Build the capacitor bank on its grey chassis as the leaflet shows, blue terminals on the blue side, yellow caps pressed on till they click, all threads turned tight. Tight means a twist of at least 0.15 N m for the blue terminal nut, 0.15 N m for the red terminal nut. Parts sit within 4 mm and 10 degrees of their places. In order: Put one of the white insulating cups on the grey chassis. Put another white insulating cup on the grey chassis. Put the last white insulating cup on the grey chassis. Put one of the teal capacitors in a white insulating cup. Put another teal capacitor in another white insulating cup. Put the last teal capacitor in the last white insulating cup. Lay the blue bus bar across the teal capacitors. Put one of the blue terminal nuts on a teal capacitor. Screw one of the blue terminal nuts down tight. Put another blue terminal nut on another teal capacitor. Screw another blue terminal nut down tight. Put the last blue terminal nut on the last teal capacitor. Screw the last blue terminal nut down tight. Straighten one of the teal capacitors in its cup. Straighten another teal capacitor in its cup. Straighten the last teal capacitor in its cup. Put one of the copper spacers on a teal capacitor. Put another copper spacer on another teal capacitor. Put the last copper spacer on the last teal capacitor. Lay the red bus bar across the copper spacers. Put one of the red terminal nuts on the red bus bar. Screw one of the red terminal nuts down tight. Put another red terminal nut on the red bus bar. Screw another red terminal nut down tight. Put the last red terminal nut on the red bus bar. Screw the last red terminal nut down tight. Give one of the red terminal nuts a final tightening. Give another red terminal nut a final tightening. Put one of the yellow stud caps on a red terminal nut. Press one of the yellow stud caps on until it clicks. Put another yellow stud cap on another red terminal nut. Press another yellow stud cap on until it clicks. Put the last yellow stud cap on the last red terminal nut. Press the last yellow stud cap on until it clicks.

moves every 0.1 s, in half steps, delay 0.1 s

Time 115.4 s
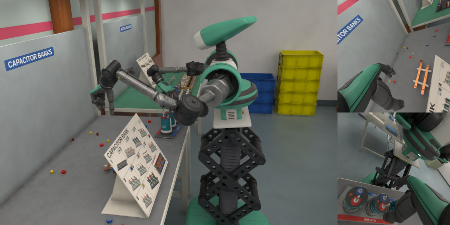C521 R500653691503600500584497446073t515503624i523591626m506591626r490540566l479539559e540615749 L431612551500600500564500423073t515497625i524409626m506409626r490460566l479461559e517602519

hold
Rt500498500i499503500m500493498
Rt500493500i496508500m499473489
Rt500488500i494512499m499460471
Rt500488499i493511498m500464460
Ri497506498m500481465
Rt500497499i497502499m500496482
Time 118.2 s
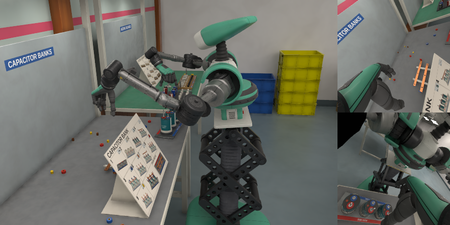C521 R498626685504600499587497450070t515488623i515604624m506543575r490540566l479539559e533601744 L436612543500600500567500426073t515497625i524409626m506409626r490460566l479461559e524602513

B476528561
B473531570
B471533574
B471532574
B473530569
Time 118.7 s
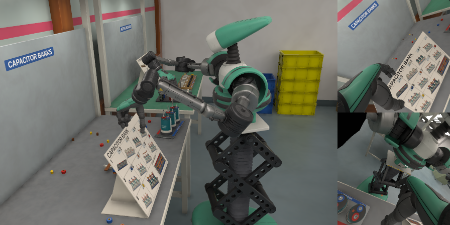C521 R500625650503600501595497470070t515488623i515604624m506543575r490540566l479539559e521601720 L469612497500600501582500442073t515497625i524409626m506409626r490460566l479461559e556602492

B477526560
B482521548
L496498506497500499500 B488515533
B494507517
B502502511
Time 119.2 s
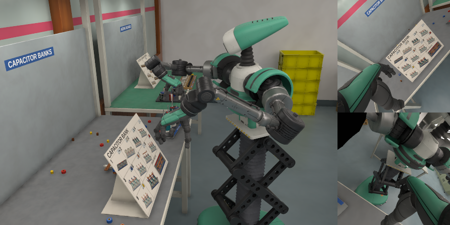C521 R507625624503600502599498487070t515488623i515604624m506543575r490540566l479539559e514601694 L503612468500600500591500457073t515497625i524409626m506409626r490460566l479461559e593602476

B510501519
B519503535
B526505551
B532506563
B536508571
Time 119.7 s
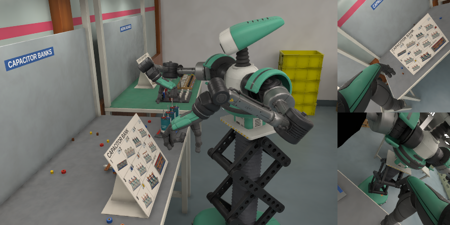C521 R497625610503600501600497498070t515488623i515604624m506543575r490540566l479539559e501601683 L511612456500600499595500468073t515497625i524409626m506409626r490460566l479461559e599602473

B538508573
B537508572
L502500500 B534506568
B529505559
B523504546
